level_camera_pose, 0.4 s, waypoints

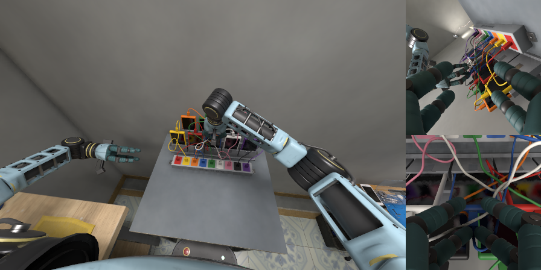R 51 436 400, 4 94 35, -99 0 12, 15, tips 18 -15 131, 19 16 131, -19 8 129, -19 -8 129. L -283 473 311, 98 21 -1, -16 78 60, 42, tips 19 29 131, 19 -29 131, -19 -30 131, -19 29 131. Base. Camera 624, 0 75 67, 100 0 0
R513609350504594535401500512015t500500500i500500500m500500500r500500500 L429618328598521499484578560042t500500500i500500500m500500500r500500500 B500500500

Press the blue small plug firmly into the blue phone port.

R513612350504594534401500512015i500501500m500479488r500520489 L429618328598521499484578560043
